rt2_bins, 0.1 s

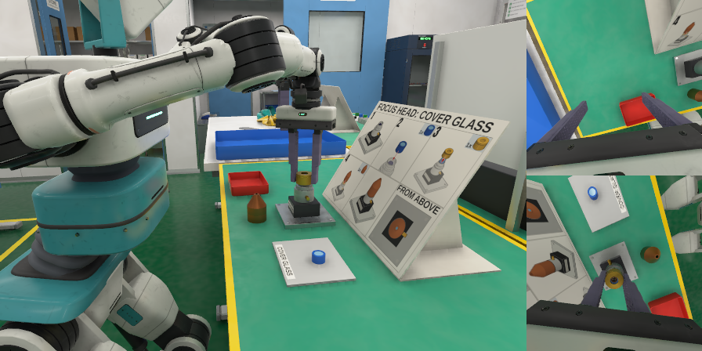R 458 101 902, 0 0 -100, -92 39 0, 39. L 425 418 986, 0 0 -100, 0 -100 0, 128. Base. Camera 361 -658 1139, 0 96 -29, 100 0 -1

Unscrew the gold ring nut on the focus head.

0 128 128 128 128 128 169 205 128 128 128 128 128 128 0 128 128 128
